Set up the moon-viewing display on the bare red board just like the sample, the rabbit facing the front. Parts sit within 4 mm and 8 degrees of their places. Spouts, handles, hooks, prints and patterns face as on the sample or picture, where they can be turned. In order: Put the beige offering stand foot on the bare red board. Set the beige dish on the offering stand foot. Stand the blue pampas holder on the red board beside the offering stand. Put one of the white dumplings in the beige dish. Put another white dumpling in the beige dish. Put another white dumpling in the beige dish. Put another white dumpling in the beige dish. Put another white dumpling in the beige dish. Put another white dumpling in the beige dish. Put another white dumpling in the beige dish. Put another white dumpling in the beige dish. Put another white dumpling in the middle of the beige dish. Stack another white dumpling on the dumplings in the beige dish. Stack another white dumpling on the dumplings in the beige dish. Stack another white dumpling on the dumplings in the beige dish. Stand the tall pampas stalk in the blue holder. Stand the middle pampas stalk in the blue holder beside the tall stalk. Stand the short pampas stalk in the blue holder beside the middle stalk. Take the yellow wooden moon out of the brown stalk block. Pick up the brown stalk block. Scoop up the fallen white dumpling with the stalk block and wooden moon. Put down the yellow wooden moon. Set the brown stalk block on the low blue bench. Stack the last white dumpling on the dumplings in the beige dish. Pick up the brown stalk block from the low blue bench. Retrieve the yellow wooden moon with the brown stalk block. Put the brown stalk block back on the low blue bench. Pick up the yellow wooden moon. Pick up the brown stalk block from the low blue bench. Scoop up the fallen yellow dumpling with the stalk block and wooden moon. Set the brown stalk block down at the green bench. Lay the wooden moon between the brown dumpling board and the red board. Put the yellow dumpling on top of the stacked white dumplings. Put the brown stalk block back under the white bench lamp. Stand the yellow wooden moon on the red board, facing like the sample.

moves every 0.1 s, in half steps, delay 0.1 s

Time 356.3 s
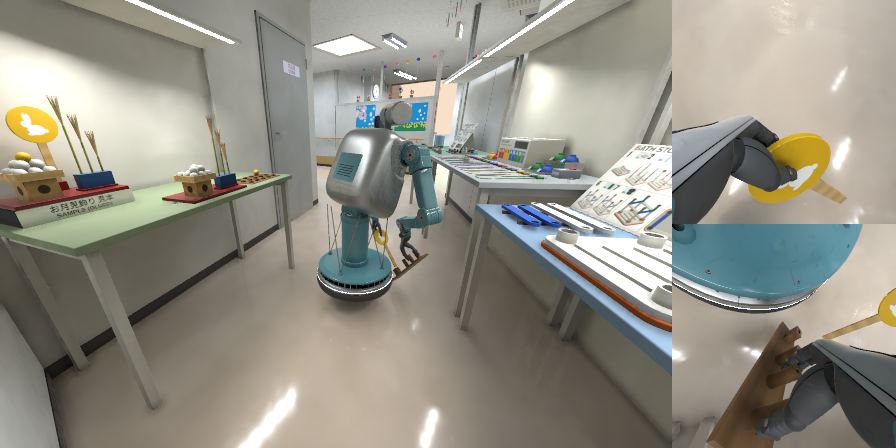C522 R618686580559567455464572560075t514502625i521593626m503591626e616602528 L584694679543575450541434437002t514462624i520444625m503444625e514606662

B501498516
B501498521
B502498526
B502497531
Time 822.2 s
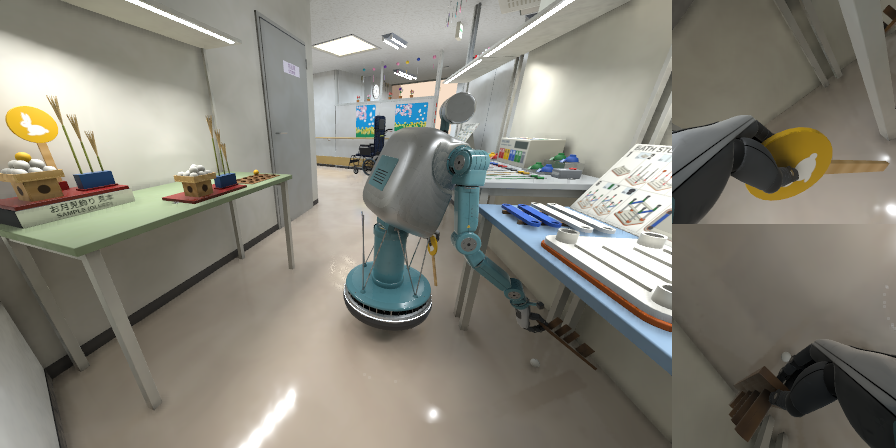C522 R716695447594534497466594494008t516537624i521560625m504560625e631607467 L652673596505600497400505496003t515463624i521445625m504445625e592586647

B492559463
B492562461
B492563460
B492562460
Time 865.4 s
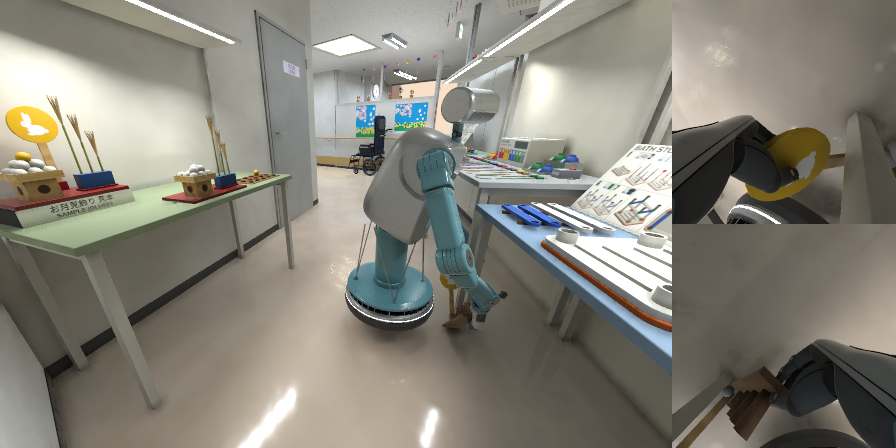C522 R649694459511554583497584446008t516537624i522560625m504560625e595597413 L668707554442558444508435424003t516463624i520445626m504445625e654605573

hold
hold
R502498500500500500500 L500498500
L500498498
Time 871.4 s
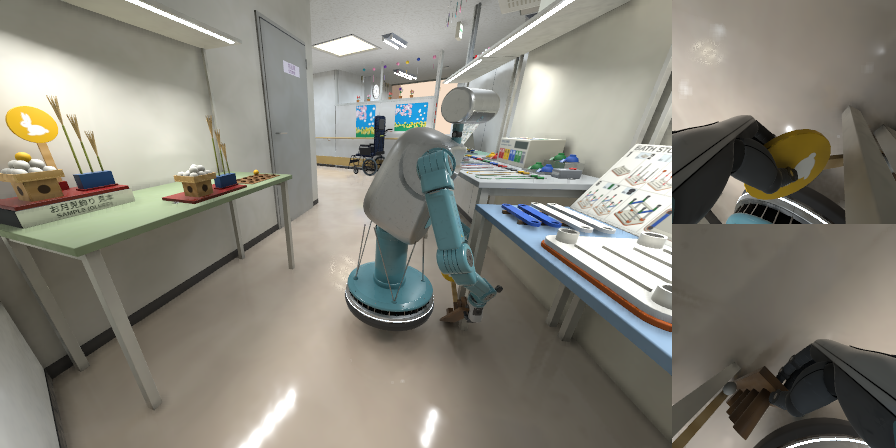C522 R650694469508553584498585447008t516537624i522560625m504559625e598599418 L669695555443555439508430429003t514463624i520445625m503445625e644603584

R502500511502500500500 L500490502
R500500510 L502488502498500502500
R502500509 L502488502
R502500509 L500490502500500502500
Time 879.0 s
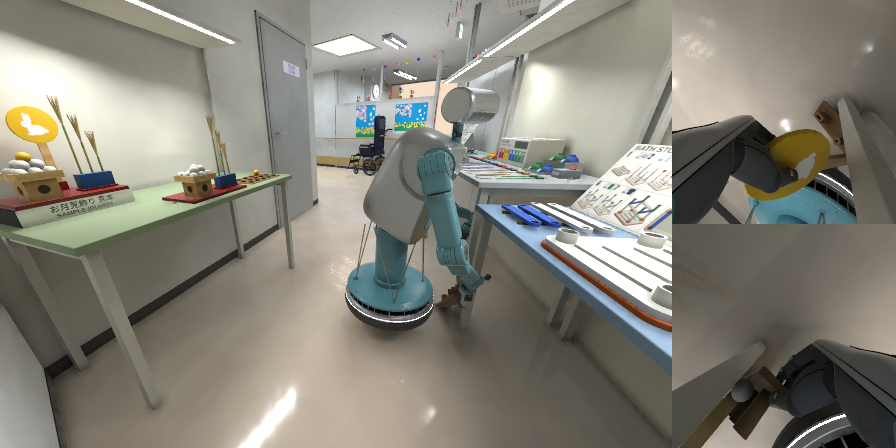C522 R655697496510549587500587451008t516537624i522560625m504559625e605604437 L671667558444549434510424435003t514464624i519445625m504445626e637596598

L504500503
R504498503
R504498501 L502498502
R504500501 L502498502
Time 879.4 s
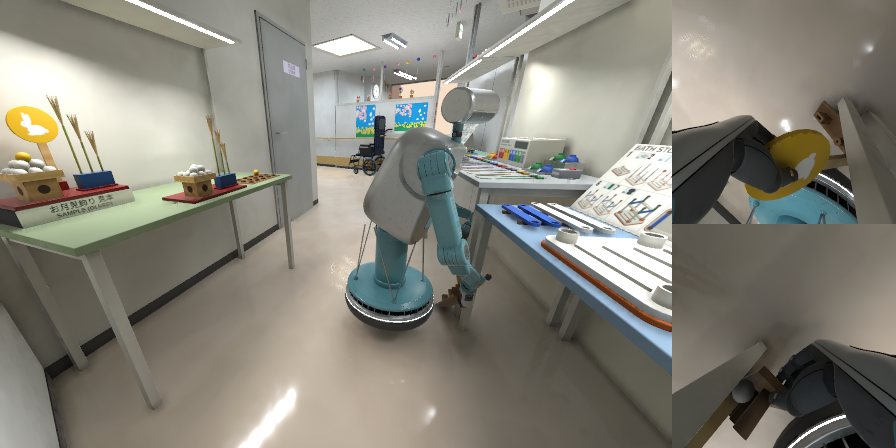C522 R656697497510549587500587451008t516537624i522560625m504559625e606604437 L671667559444549434510424435003t514464624i519445625m504445626e638596598

R504500501
L502500500
L502500500
hold
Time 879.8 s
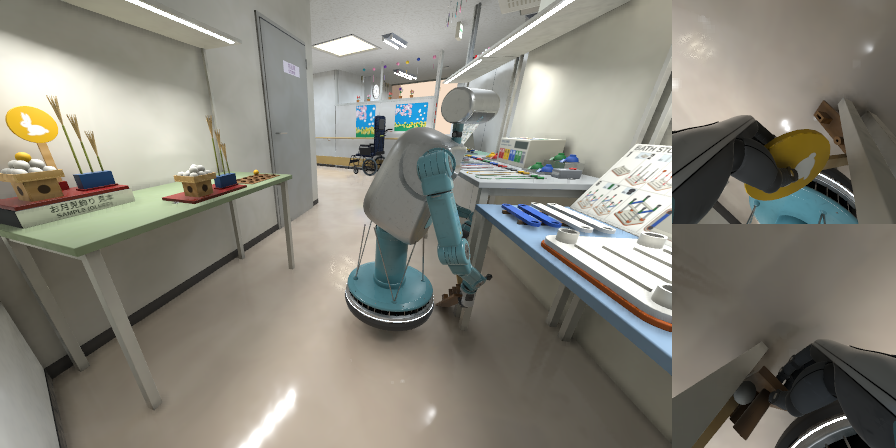C522 R657697497510548587500587451008t517537624i522560625m504559625e606604438 L672667559444549434510424435003t514464624i519445625m504445626e638596598

hold
hold
L502500502
L502502502
R502498500502502498500 L502502502
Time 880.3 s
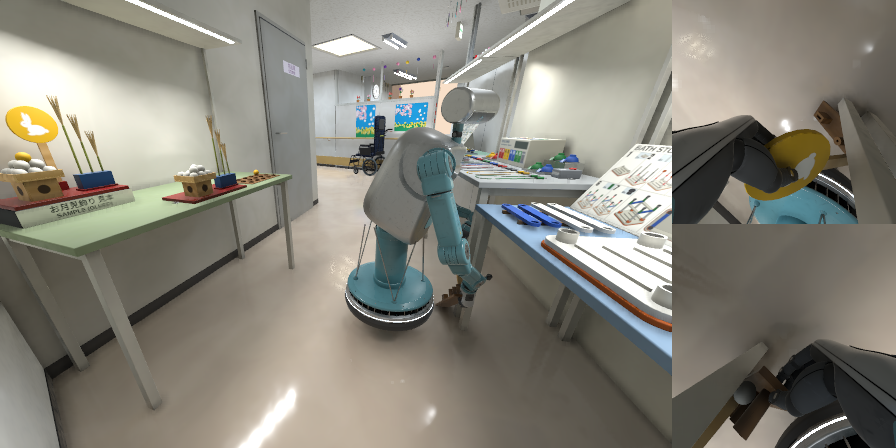C522 R657697497510549587500587451008t517537624i522560625m504559625e606604438 L672667559444549434510424435003t514464624i519445625m504445626e638596598

L500502502
L502502502
Rt502529486i498483493 L502502502
L502502502
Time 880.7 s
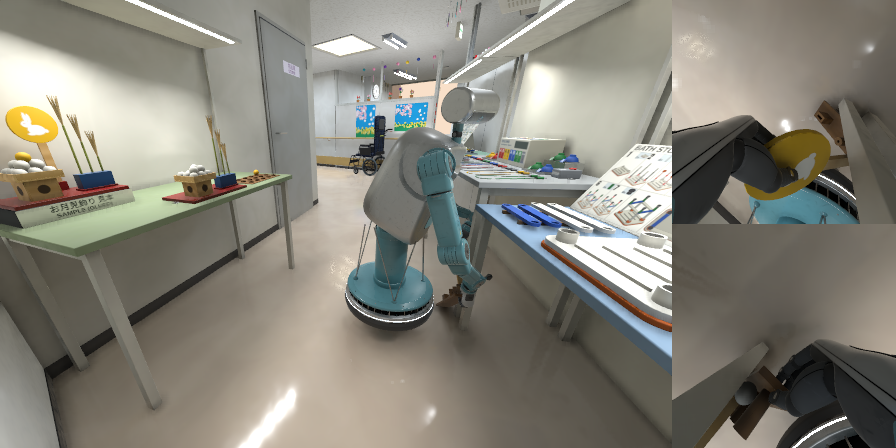C522 R657697497511548587500587452008t517537624i522560625m504559625e606604438 L672668560444549434510424435003t514464624i519445625m504445626e638596598

R500498500500502498500
L502502502
L502502502
L502502502
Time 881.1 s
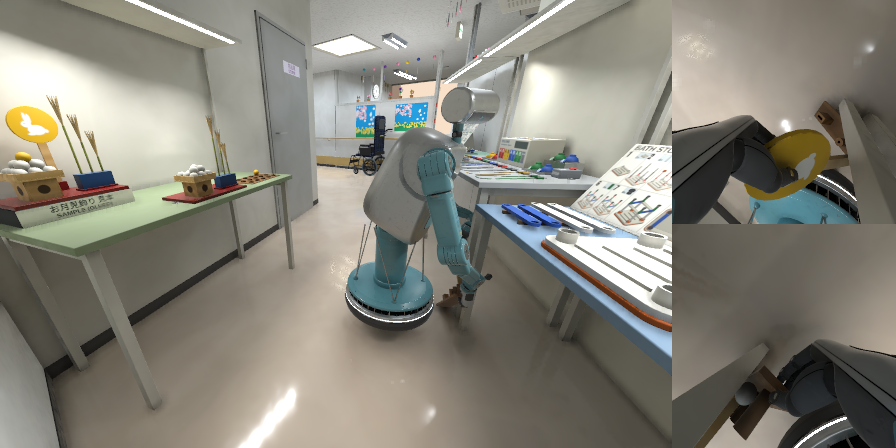C522 R657697497512549587500587451008t516537624i521560625m504559625e606604438 L672668560444549434510424435003t514464624i519445625m504445626e638596598

L500502502
hold
hold
L500500500
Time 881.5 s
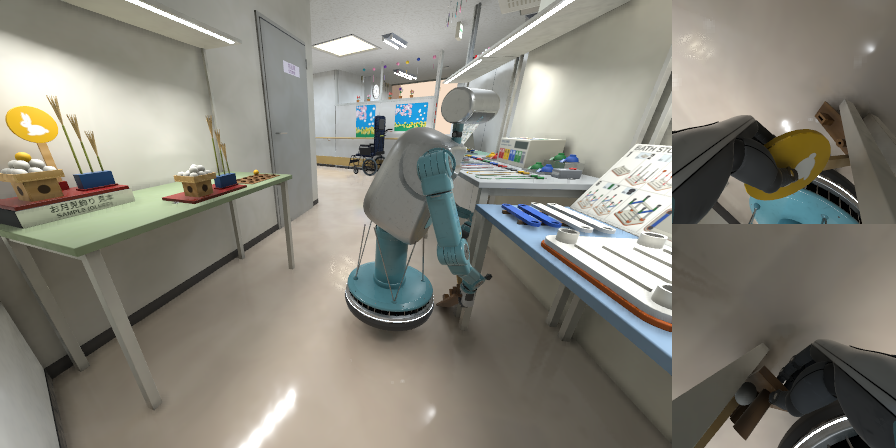C522 R657697497512549587500587451008t516537624i521560625m504559625e606604438 L672669561444549434510424435003t514464624i519445625m504445626e639596598

hold
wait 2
L502502500
L502504502
L501504504
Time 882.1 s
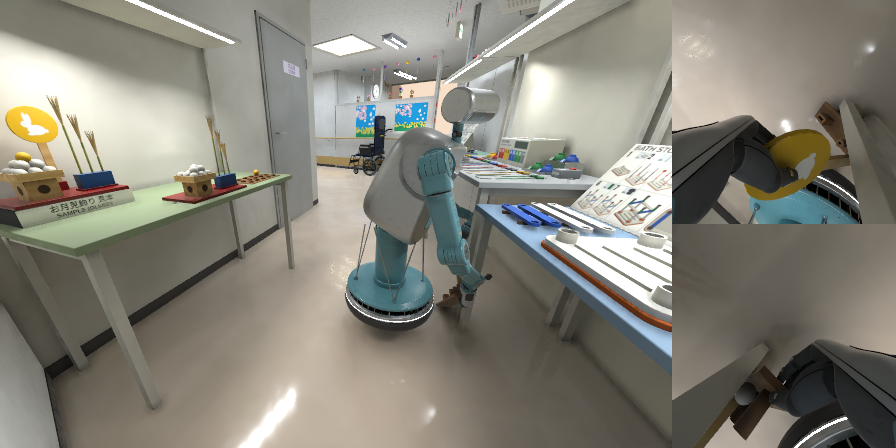C522 R657697497512549587500587451008t516537624i521560625m504559625e606604438 L672669561444549434510424435003t514464624i519445625m504445626e639596598

L501504506
L500504508
Rt501529486i499484493 L500506508
L501506506
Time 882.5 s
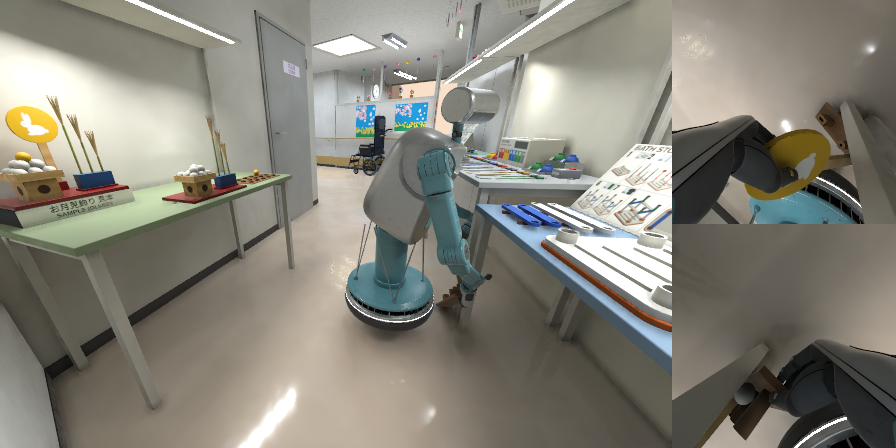C522 R657697497512549587500587451008t516537624i521560625m504559625e606604438 L673670562444549434510424436003t514464624i519445625m504445626e639596599

L503506505
L501506506502502500500
L500506508
L501504506500500500500t503476490m500507497
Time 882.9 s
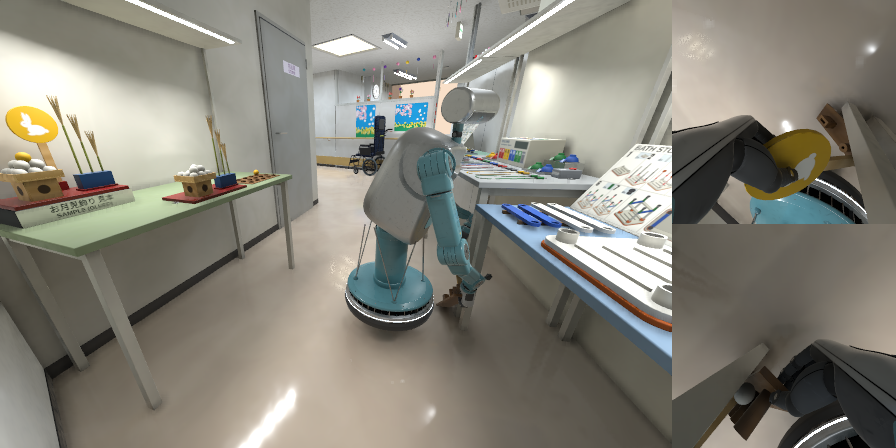C522 R657697497512549587500587451007t516537624i520560624m504559625e606604438 L673671563443549434510425435003t514464624i519445625m504445626e640596598

L501504506
L501506506
L503506507
L503506507
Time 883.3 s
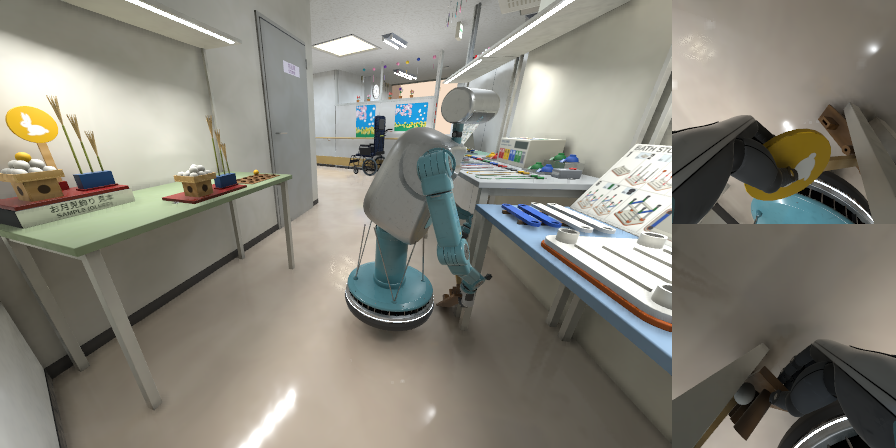C522 R657697497512549587500587451007t516537624i520560624m504559625e606604438 L673673565443549434510425435003t514464624i519445625m503445626e640596599

L501504506
L501504504
hold
L500502502
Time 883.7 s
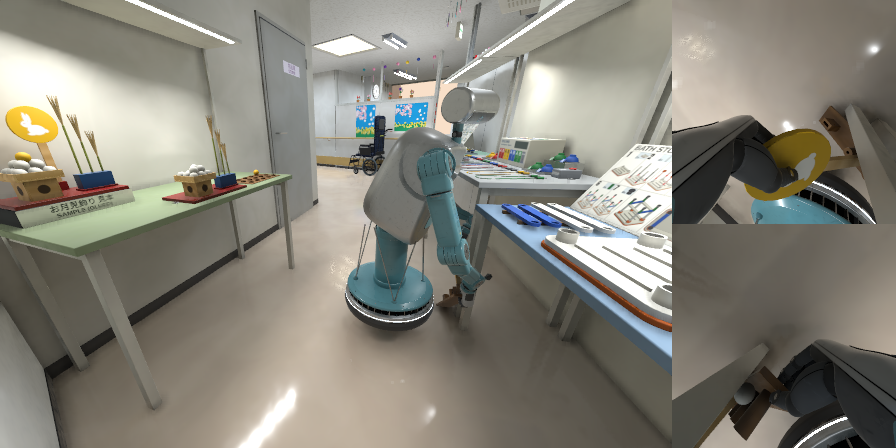C522 R657697497512549587500587451007t516537624i520560624m504559625e606604438 L673674566443549434510425435003t514464624i519445625m503445626e641596599

hold
hold
hold
hold
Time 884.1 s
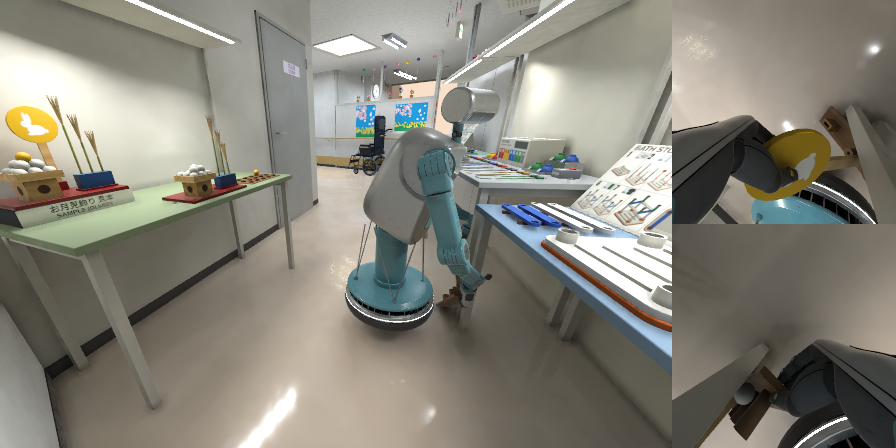C522 R657697497512549587500587451007t516537624i520560624m504559625e606604438 L673674566443549434510425435003t514464624i519445625m503445626e641596599

L500498500
R502498500 L499494506
L498490512
L496484520
L497480524
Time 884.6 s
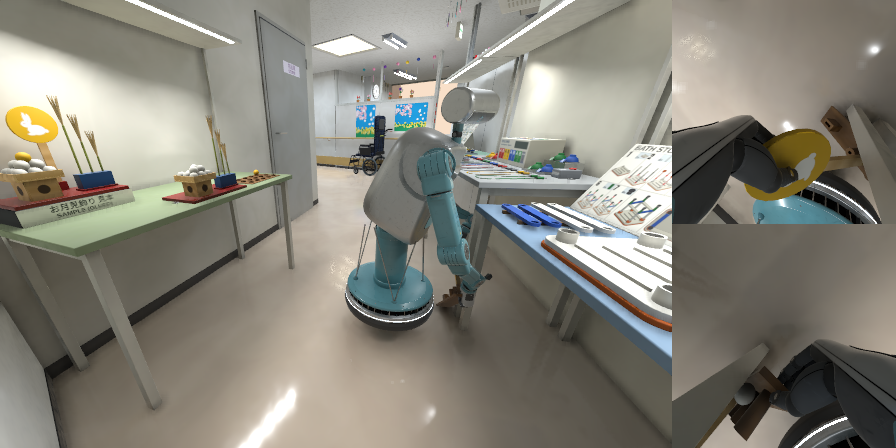C522 R657697497512549587500587451008t515537624i520560624m504559625e606604438 L673673568443549434510425435003t514464624i519445625m503445626e640595599

L501476527
L500476529
L500474529
L498476528
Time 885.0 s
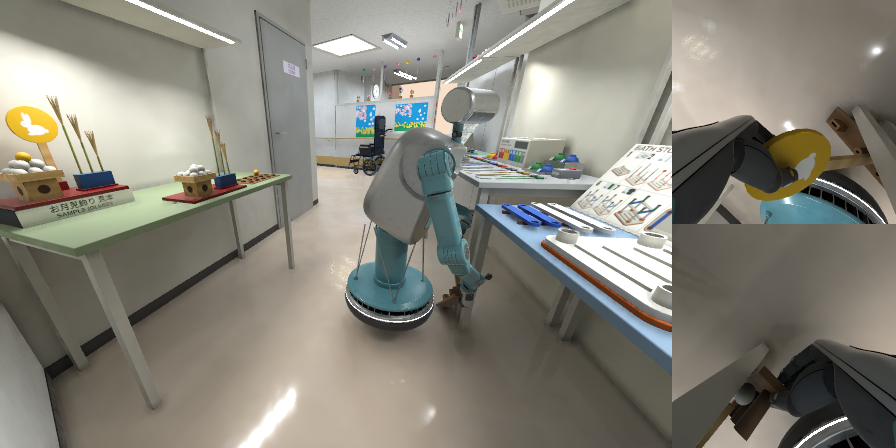C522 R657697497512549587500587451008t515537624i520560624m504559625e606604438 L673668574443550434510425435003t514464624i519445625m503445626e639592603

Rt501529486i500485494m501486493 L493482535
L482488541
L473496544
L466504546502502500500
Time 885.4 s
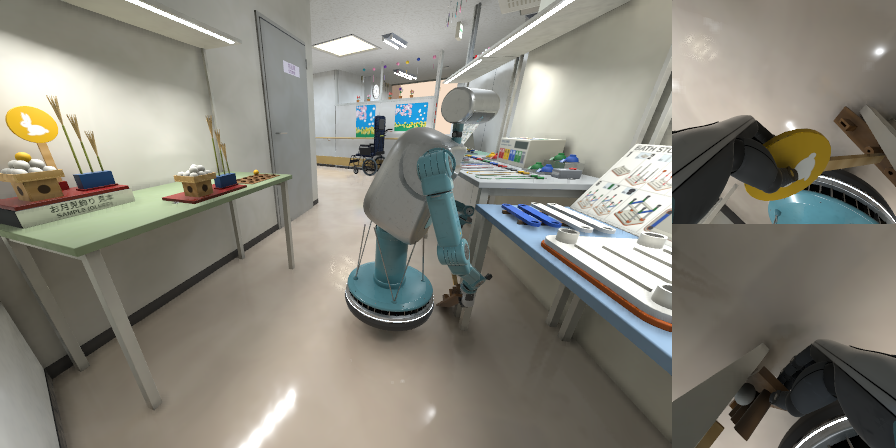C522 R657697497512549587500587451008t515537624i520560624m505560625e606604438 L670664581443549434510425435003t514464624i519445625m503445626e636588608

L462512549509508498500
L461518553514516491500
L462522549521522488500
L464524546525524487500
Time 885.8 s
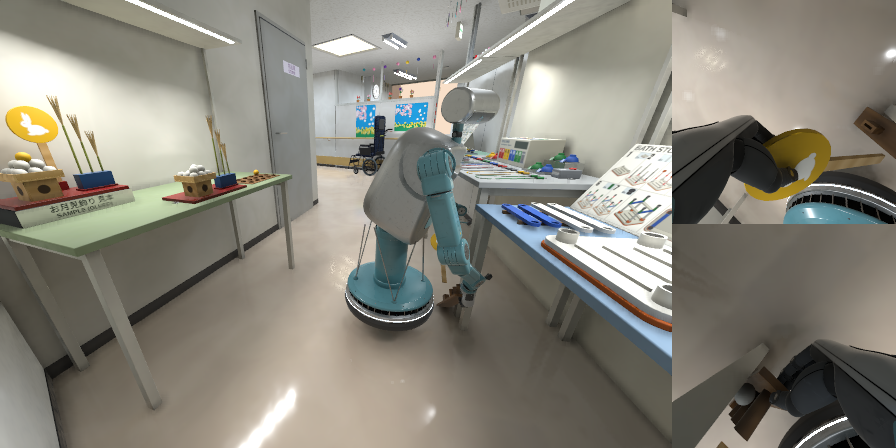C522 R657697497512549587500587451008t515537624i520560624m505560625e606604438 L662667593440556443501429429003t514464624i519445625m503445626e630584612

L467524544526524485500
L467526544526526485500
L465526544526526485500
L465526544527526485500
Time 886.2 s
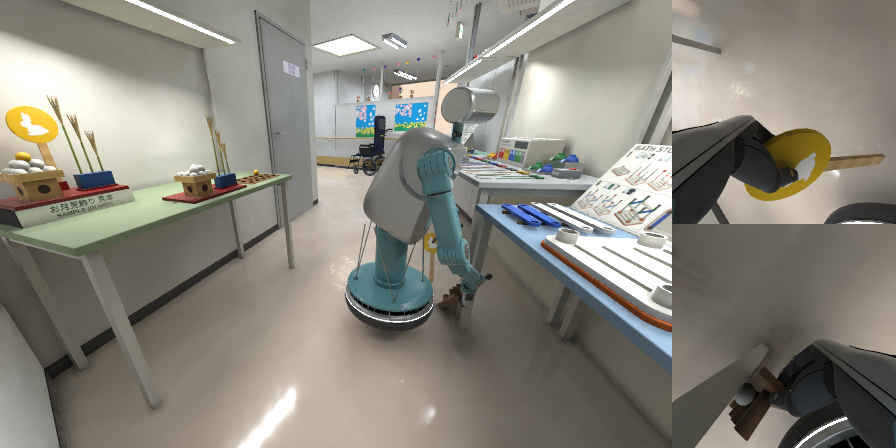C522 R657697497512549587500587451008t515537624i520560624m505560625e606604438 L655673603439571466480445419003t514464624i519445625m503445626e624580614

L465526544527526485500
L465526542525526487500
L465526544525526487500
L464528546526526485500
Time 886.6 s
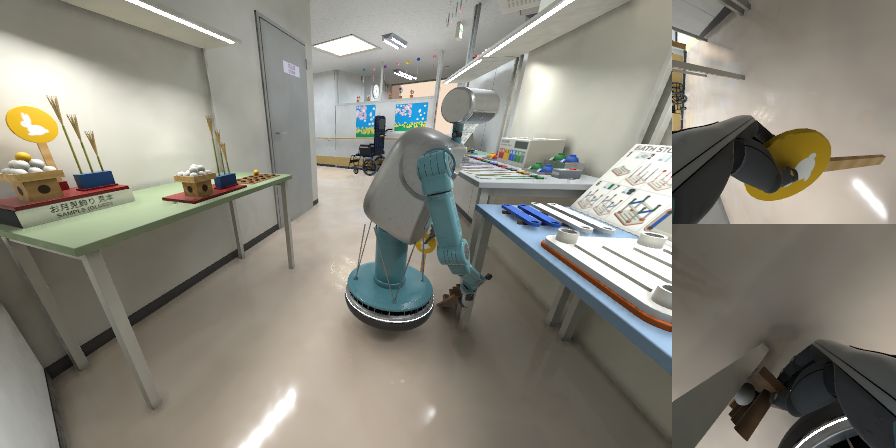C522 R657697497512549587500587451008t515537624i520560624m505560625e606604438 L648679613442581492460464416003t514464624i519445625m503445626e618578613

L462528545527524485500e472500486
L463528544527526485500
L465526542526526485500
R500500500502502500500 L468524538523524486500
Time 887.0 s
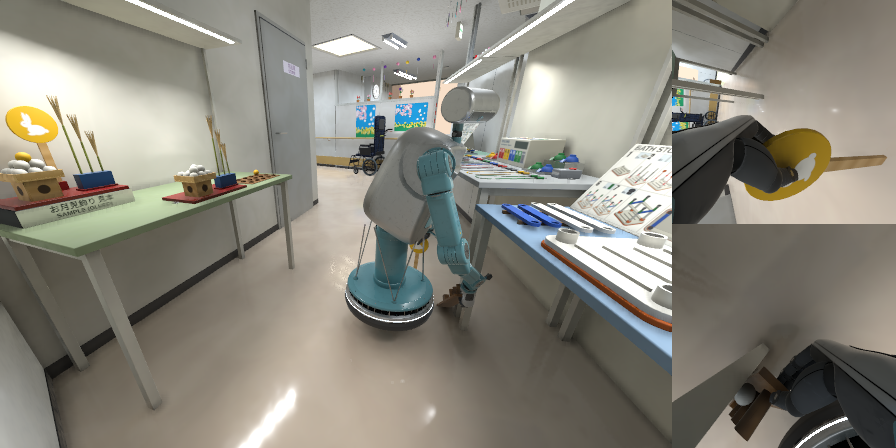C522 R657697497512549587500587451008t515537624i520560624m505560625e606603438 L640685624452586519441485420003t514463624i519445625m503445626e612578610

L476518530518518489500
R500498500 L486512520511510494500
L492506509505504497500
L497500504502502498500
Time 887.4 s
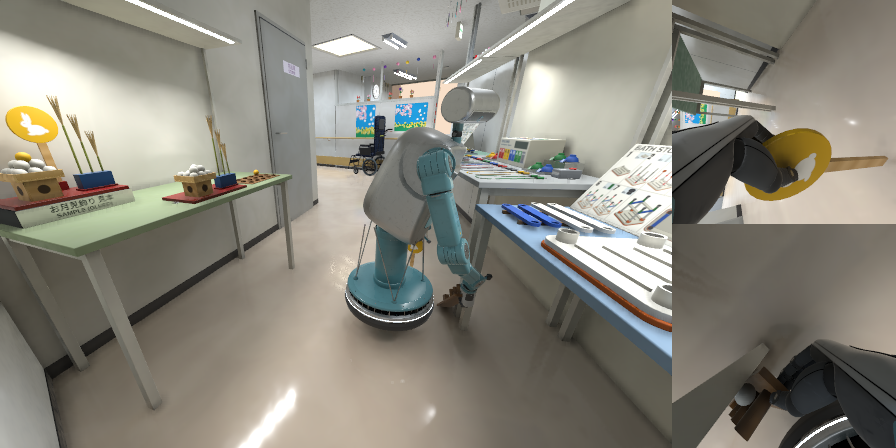C522 R658697497512549587500587451008t515537624i520560624m505560625e606603438 L636689630461586533432497426003t514463624i519445625m503445626e608580606

L500498500
hold
hold
L500502500
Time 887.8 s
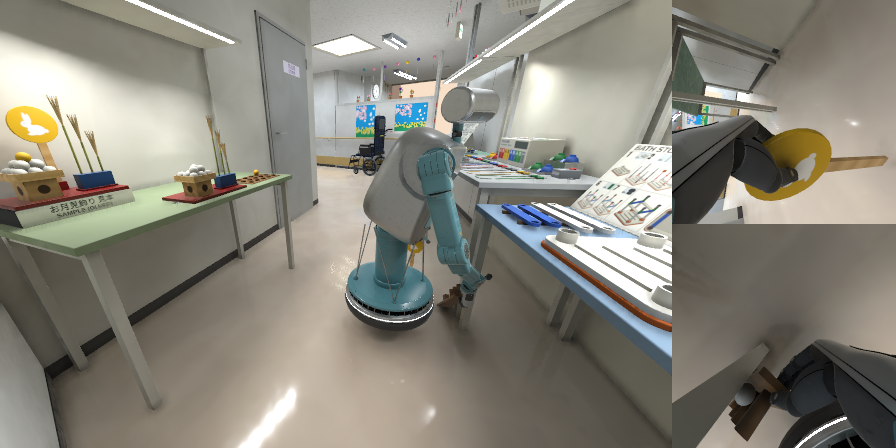C522 R658697497512549587500587451008t515537624i520560624m505560625e606603438 L636689630461586534432498427003t514463624i519445625m503445626e608581606

L500504500
L500508500
L500512500500500498500
L500514500502500498500
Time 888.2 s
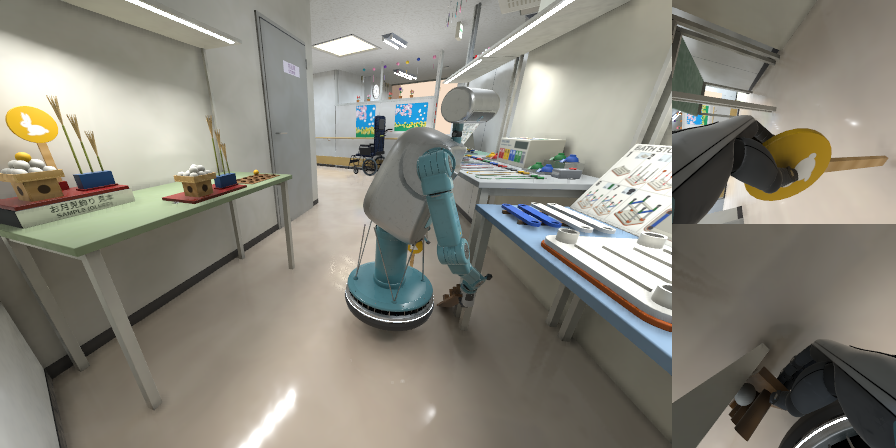C522 R658697497512549587500587451008t515537624i520560624m505560625e606603438 L636690630461586534432498427003t514463624i519445625m503445626e608581605

L500516500502500498500
L500514500502500498500
L500512498
L500510500500500498500
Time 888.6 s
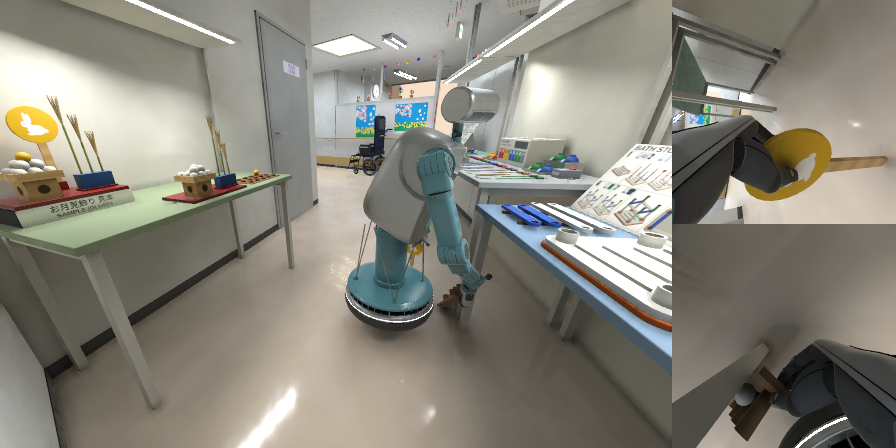C522 R658697497512549587500587451008t515537624i520560624m505560625e606603438 L636693630462586535432500427003t514463624i519445625m503445626e610584603

L500506500
L500502500
hold
hold
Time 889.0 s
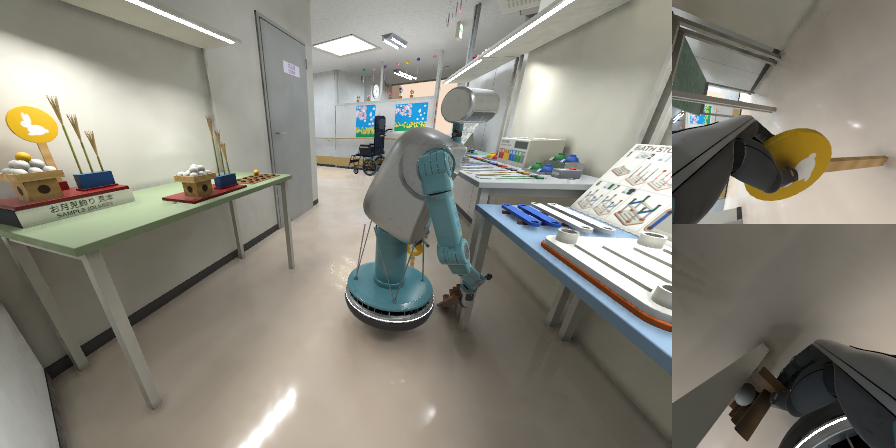C522 R658697497512549587500587451008t515537624i520560624m505560625e606603438 L636695630463586535432501427003t514463624i519445625m503445626e610585602

L500500500
hold
L500502500
hold
L500502500
hold
L500502500
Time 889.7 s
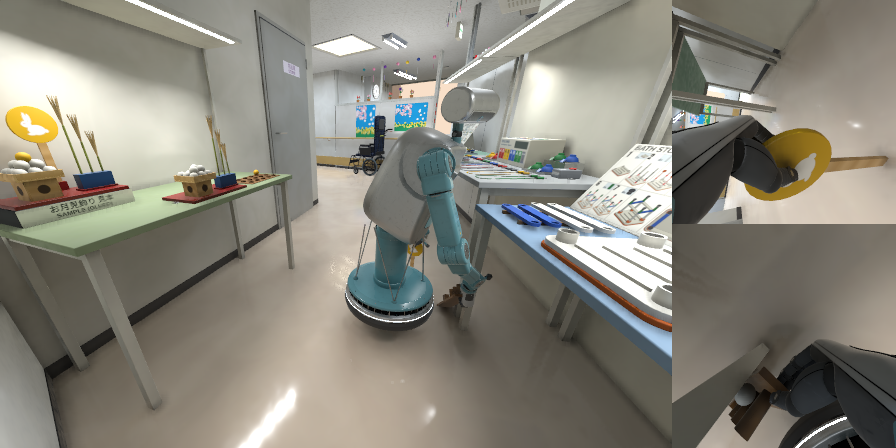C522 R658697497512549587500587451008t515537624i520560624m505560625e606603438 L636695630463586535432501427003t514463624i519445625m503445626e610586601

hold
hold
L498502500
L498504500
L500500500
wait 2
L500500500
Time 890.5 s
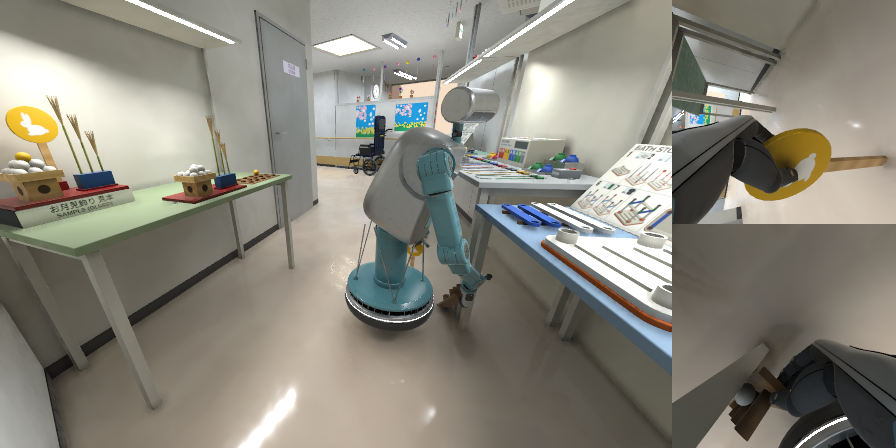C522 R658697497512549587500587451008t515537624i520560624m505560625e606603438 L636695630463586535432501427003t514463624i519445625m503445626e610586601

Ri501486495
hold
Lt503478491
Lt501489496i501507497m500503498
Lt500501500i500499500m500499500
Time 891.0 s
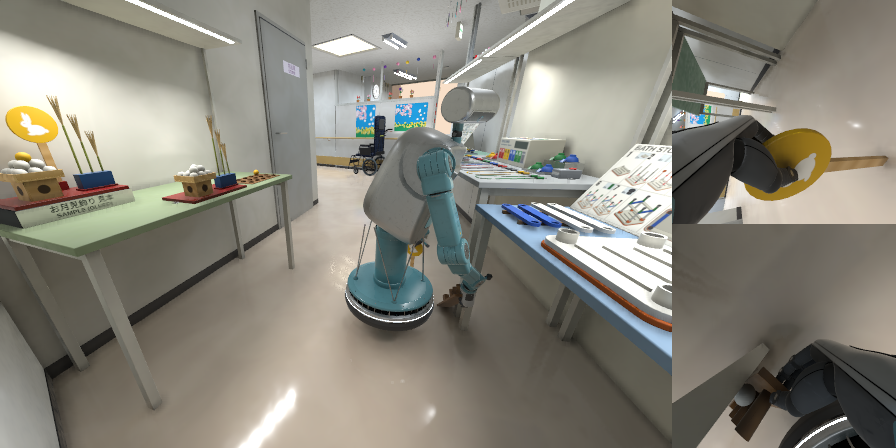C522 R658697497512549587500587451008t515537624i522560625m505560625e606603438 L636695630463586535432501427003t514464624i519445625m503445626e610586601

hold
Lt500501500i499499500m500498500
Lt500501500i499498500m500498500
Lt500503500i500497500m500497500
Lt500504500i500496500m500497500
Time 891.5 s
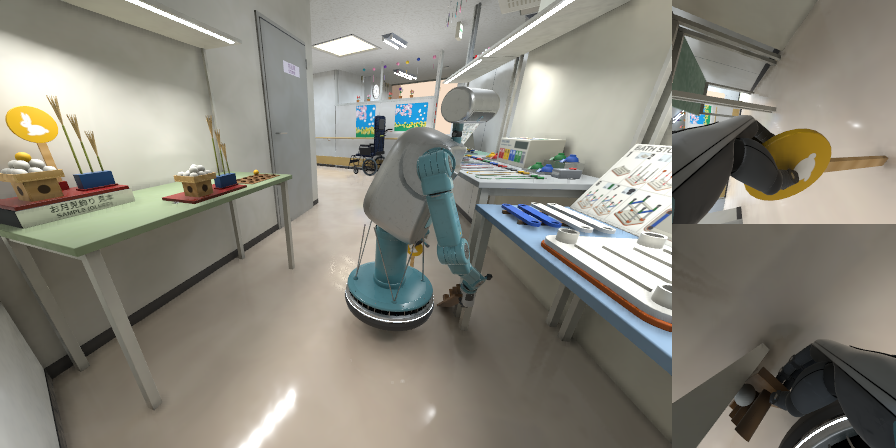C522 R658697497512549587499587451008t515537624i522560625m505560625e606603438 L636695630463586535432501427009t514466624i519442626m503442626e610586601

Lt500502500m500496500
Lt501500500i501498500m501498500
Li502499500
Lt501499500
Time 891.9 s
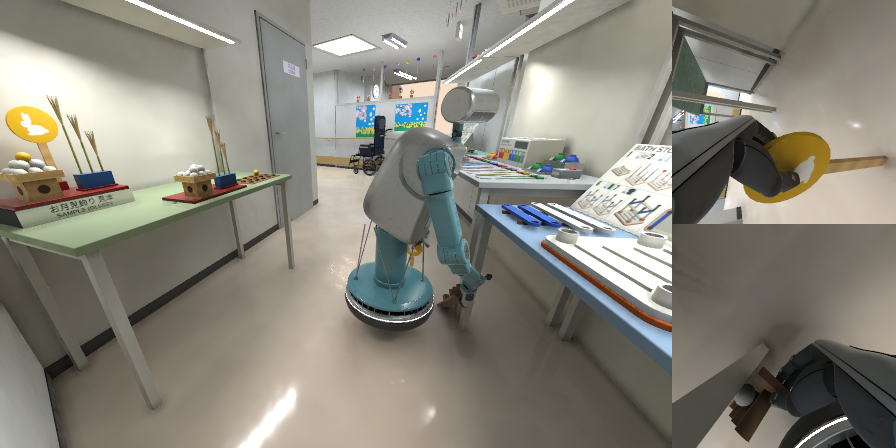C522 R658697497512549587499587451008t515537624i522560625m505560625e606603438 L636695630463586535432501427014t514469624i520439626m504439626e610586601

Li501500500
hold
hold
Rt502529486m499485492
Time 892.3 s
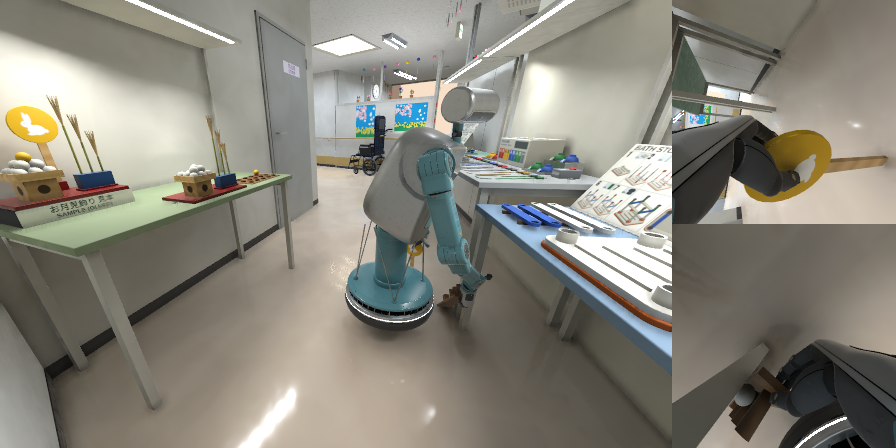C522 R658697497512549587499587451008t515537624i522560625m505560625e606603438 L636695630463586535432501427014t515468624i521439626m504439626e610586601

hold
hold
hold
Rt503529486m502487494
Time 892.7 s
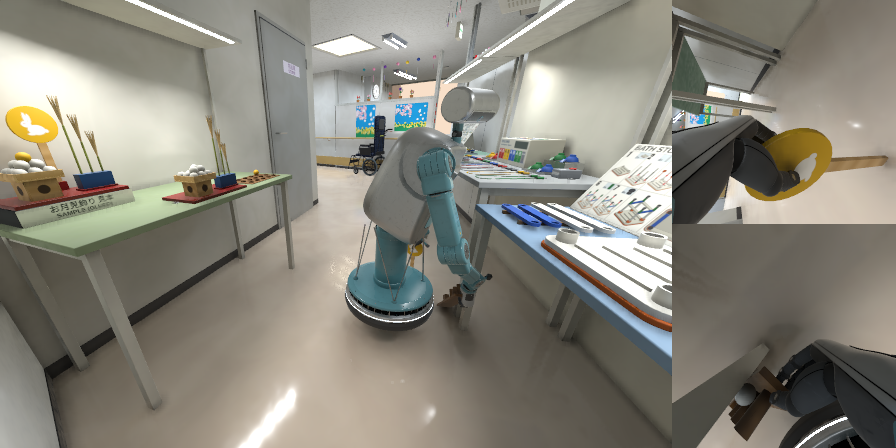C522 R658697497512549587500587451007t515537624i522560625m502559624e606603438 L636695630463586535432501427014t515468624i521439626m504439626e610586601

hold
hold
hold
hold
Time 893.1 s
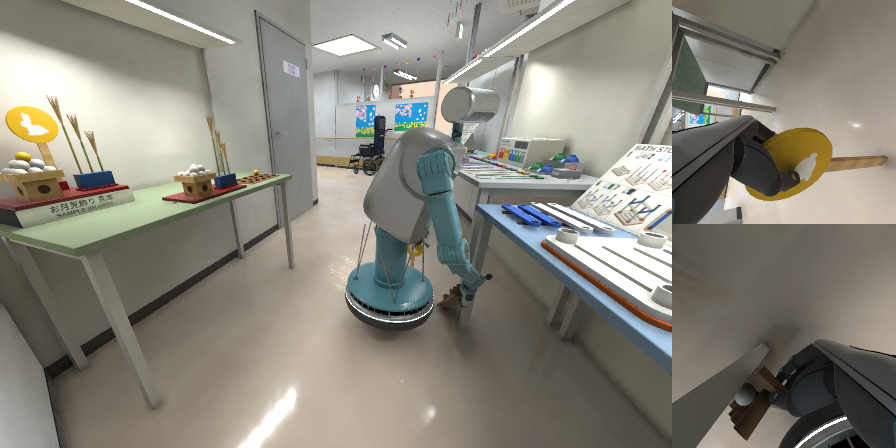C522 R657697497512549587500587451008t516537624i522560625m503559625e606603438 L636695630463586535432501427014t515468624i521439626m504439626e610586601

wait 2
L498500500
hold
L498500498
L498500498
L498500498
L498500498
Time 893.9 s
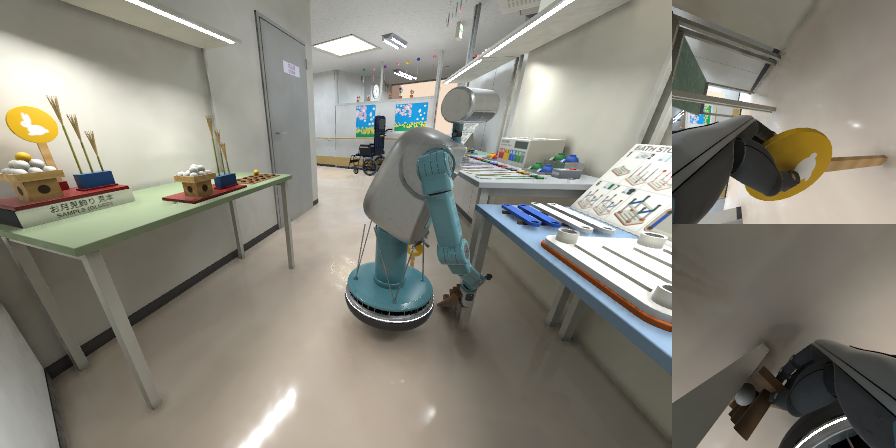C522 R658697497512549587500587451008t516537624i522560625m503559625e606603438 L635695630463586535432501427014t515468624i521439626m504439626e610586601

hold
hold
hold
hold
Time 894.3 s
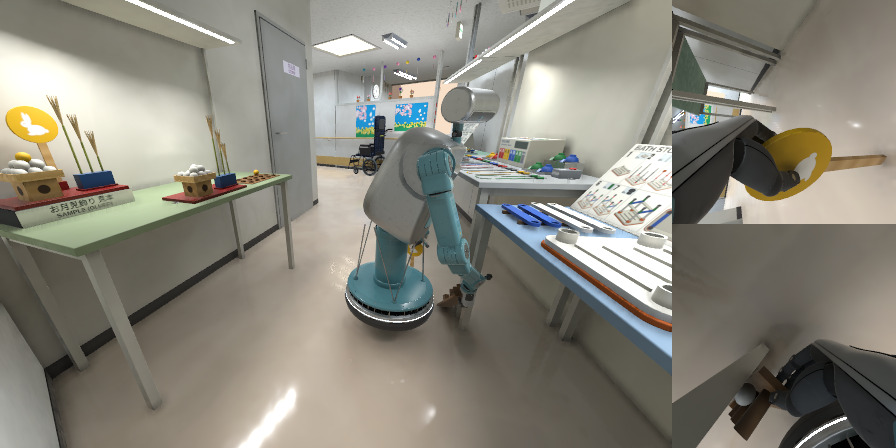C522 R658697497512549587500587451008t516537624i522560625m503559625e606603438 L635695629463586535432501427014t515468624i521439626m504439626e610586601

L498500500
hold
L498500498
L498500498
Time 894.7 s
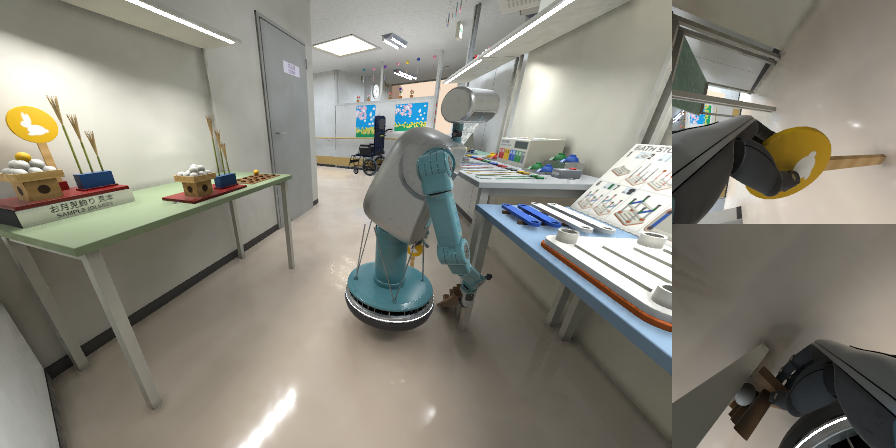C522 R658697497512549587500587451008t516537624i522560625m503559625e606603438 L635695629463586535432501427014t515468624i521439626m504439626e610586601

Rt501529485
hold
hold
hold
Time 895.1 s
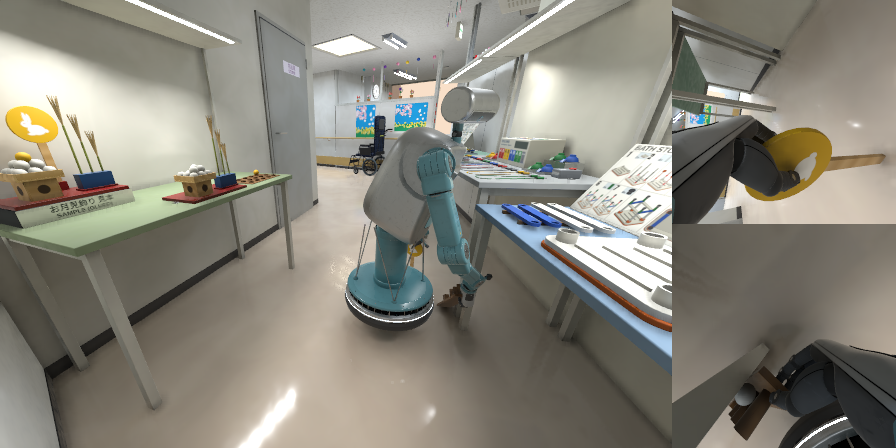C522 R658697497512549587500587451008t516537624i522560625m503559625e606603438 L635695629463586535432501427014t515468624i521439626m504439626e610586601

hold
hold
hold
Lt500505500i500495500m500495500
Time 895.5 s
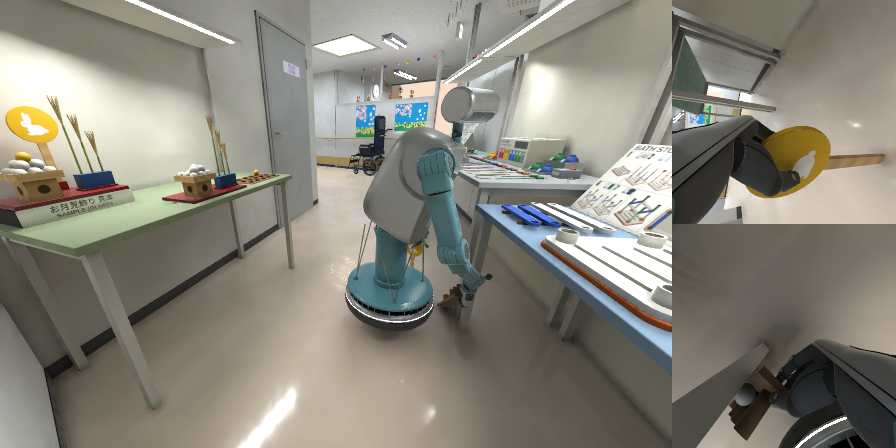C522 R658697497512549587500587451008t516537624i522560625m503559625e606603438 L635695629463586535432501427014t515468624i521439626m504439626e610586601

Lt500511500i500489500m500489500
Lt500514500i500485500m500486500
Lt500511500i500489500
hold
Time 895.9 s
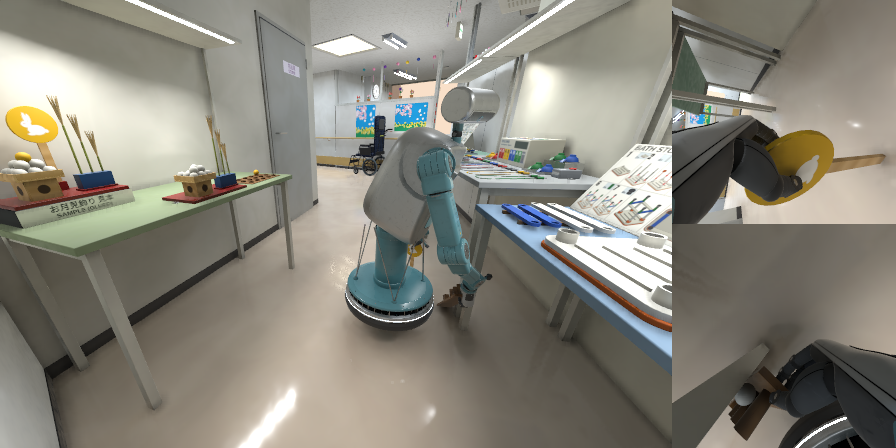C522 R658697497512549587500587451008t516537624i522560625m503559625e606603438 L635695629463586535432501427033t515477624i521429626m504429626e610586601

hold
hold
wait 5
L503494496
L507482493
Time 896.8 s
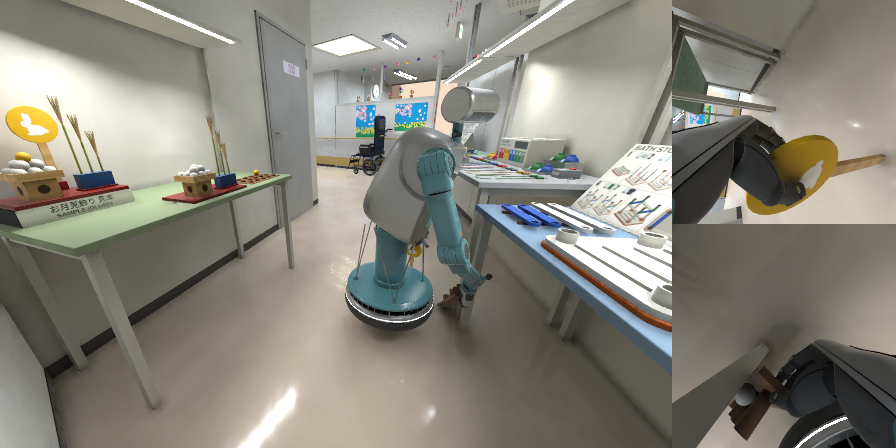C522 R658697497512549587500587451008t516537624i522560625m503559625e606603438 L635695629463586535432501427044t515483624i521423626m504424626e610586601

L513470488
L518460483
L520454482
L522450482
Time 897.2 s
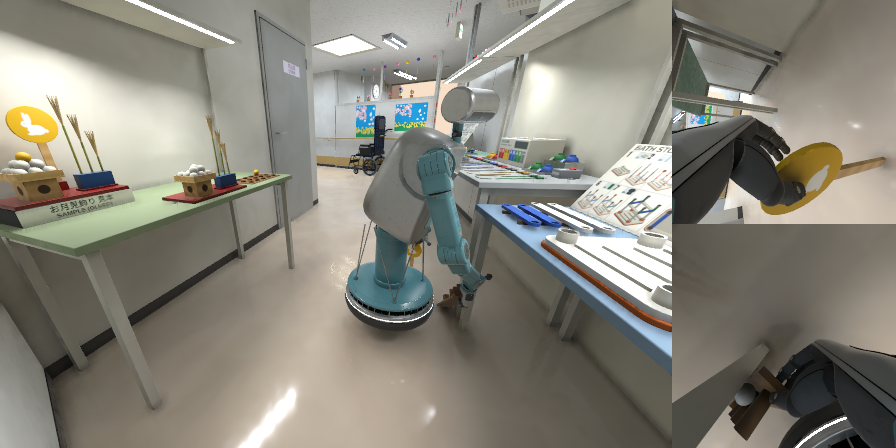C522 R658697497512549587500587451008t516537624i522560625m503559625e606603438 L637689627463586535432501427044t515483624i521423626m504424626e607583603

L522450482
L522452482
L522452482e500480518
L522452480
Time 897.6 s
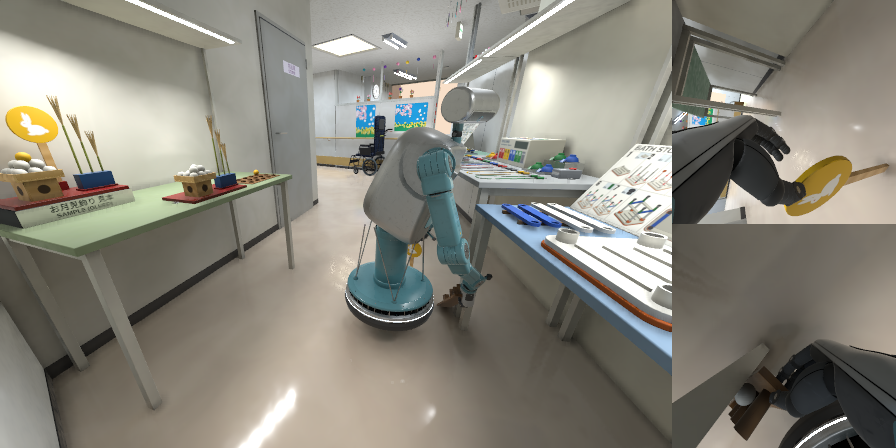C522 R658697497512549587500587451008t516537624i522560625m503559625e606603438 L642679623463586535432501427044t515483624i521423626m504424626e605577607

L520456482
L515464487
L510478492
L505490497
